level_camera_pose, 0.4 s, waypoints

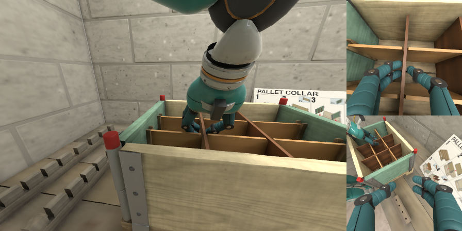R 454 -22 183, -52 74 42, 62 0 78, 34, tips 0 -26 145, 12 25 147, -12 25 147. L 71 130 250, 3 84 54, 99 5 -12, 10, tips 0 14 145, 12 -13 146, -12 -13 146. Base. Head 3 20. Camera 1076, 0 34 94, 100 0 0
R614494296448574542562500578034t500500500i500500500m500500500 L518532312503584554599505488010t500500500i500500500m500500500 B500500500 E500500

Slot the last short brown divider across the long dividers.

Rt500499501 L518532312503584554599505488040t500515500i500485500m500485500 E499500
